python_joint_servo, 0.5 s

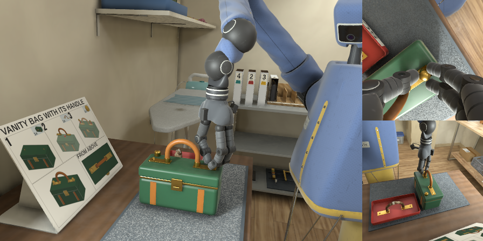R joints 136 -4 -106 112 -53 35 78, 490 255 163, 0 0 -100, -68 73 0, 11, tips 0 -17 176, 15 16 178, -15 16 178. Torso joints 489. Camera 497 1051 496, 10 -96 -27, -99 -12 5
arm.servo_j([2.376, -0.069, -1.843, 1.950, -0.930, 0.617, 1.364])
arm.gripper.move(0.011)
arm.move_thumb(0.000, -0.017, 0.176)
arm.move_index(0.015, 0.016, 0.178)
arm.move_middle(-0.015, 0.016, 0.178)
torso.move(0.489)

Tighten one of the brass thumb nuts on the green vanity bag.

arm.servo_j([2.352, -0.061, -1.820, 1.952, -0.965, 0.605, 1.615])
arm.gripper.move(0.000)
arm.move_thumb(0.000, -0.008, 0.173)
arm.move_index(0.015, 0.008, 0.175)
arm.move_middle(-0.015, 0.008, 0.175)
